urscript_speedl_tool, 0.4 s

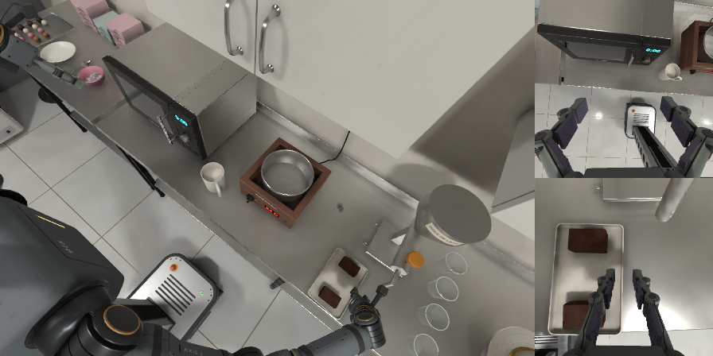R 387 919 28, 32 87 38, 76 0 -65, 28. L -485 483 526, 28 90 33, 85 -8 -52, 106. Camera 1860, 6 89 46, 100 -7 0

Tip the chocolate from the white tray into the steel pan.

speedl(in_tool([-0.010, 0.000, 0.021, 0.00, 0.00, 0.00]), a=5) # right
rq_move(187) # right
speedl(in_tool([0.000, 0.000, 0.000, 0.00, 0.00, 0.00]), a=5) # left
rq_move(0) # left
